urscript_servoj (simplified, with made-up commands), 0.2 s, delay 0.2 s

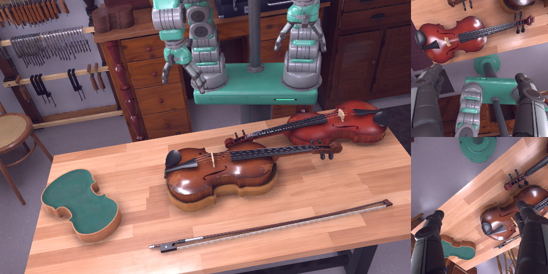R joints -3 5 2 16 -3 34 -69, 527 -207 274, -3 3 -100, 33 94 1, 126, tips 0 -75 146, 12 74 147, -12 74 147. L joints -5 -1 -1 19 2 36 96, 401 171 332, 0 0 -100, 0 -100 0, 126, tips 0 75 145, 12 -74 147, -12 -74 147. Camera 1527 83 969, -72 -17 -67, -14 98 -11
right: servoj([-0.0594, 0.0825, 0.0379, 0.2788, -0.0485, 0.6017, -1.2066])
right: rq_move(0)
right: set_thumb([0.000, -0.075, 0.146])
right: set_index([0.012, 0.074, 0.147])
right: set_middle([-0.012, 0.074, 0.147])
left: servoj([-0.0895, -0.0225, -0.0167, 0.3323, 0.0332, 0.6263, 1.6683])
left: rq_move(0)
left: set_thumb([0.000, 0.075, 0.145])
left: set_index([0.012, -0.074, 0.147])
left: set_middle([-0.012, -0.074, 0.147])

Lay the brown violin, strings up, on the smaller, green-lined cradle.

right: servoj([-0.0702, 0.1587, 0.0197, 0.2309, 0.1132, 0.5922, -0.7238])
